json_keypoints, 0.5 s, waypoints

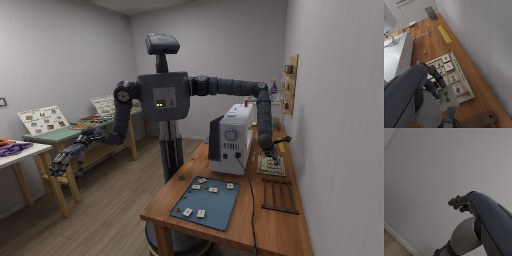R 449 -409 267, 52 -11 -85, 83 -17 53, 96, tips 15 -12 123, 21 106 124, 4 106 125, -13 107 122, -28 104 102. L 306 590 113, 6 31 -95, 90 -44 -9, 25, tips 16 -19 107, 16 -74 108, 6 -45 63, -10 -43 56, -22 -42 51. Base. Camera 1184 30 644, -95 10 -30, 13 99 -7
{"right": {"points": [386.6, -396.0, 369.3, 400.4, -399.4, 236.8, 496.8, -419.5, 298.1], "thumb": [15.0, -12.1, 123.0], "index": [21.1, 105.7, 124.2], "middle": [4.0, 106.4, 125.3], "ring": [-12.5, 106.8, 121.6], "little": [-28.2, 104.4, 102.2]}, "left": {"points": [299.1, 552.0, 226.8, 326.3, 579.8, 111.1, 286.2, 599.3, 115.0], "thumb": [16.1, -19.5, 106.6], "index": [16.4, -73.5, 107.5], "middle": [6.4, -44.9, 62.6], "ring": [-10.0, -42.9, 55.9], "little": [-22.0, -42.0, 50.5]}, "base": [0.0, 0.0, 0.000]}

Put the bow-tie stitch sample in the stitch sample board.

{"right": {"points": [386.8, -396.1, 369.1, 400.6, -399.6, 236.6, 496.9, -419.7, 297.9], "thumb": [14.9, -12.0, 123.1], "index": [21.1, 105.6, 124.3], "middle": [3.9, 106.3, 125.3], "ring": [-12.6, 106.7, 121.6], "little": [-28.2, 104.3, 102.2]}, "left": {"points": [200.1, 622.8, 166.2, 220.6, 654.2, 51.2, 194.5, 667.2, 53.9], "thumb": [16.5, -27.3, 104.6], "index": [17.3, -66.1, 105.0], "middle": [6.4, -45.0, 62.5], "ring": [-10.1, -43.1, 55.8], "little": [-21.6, -42.0, 50.4]}}
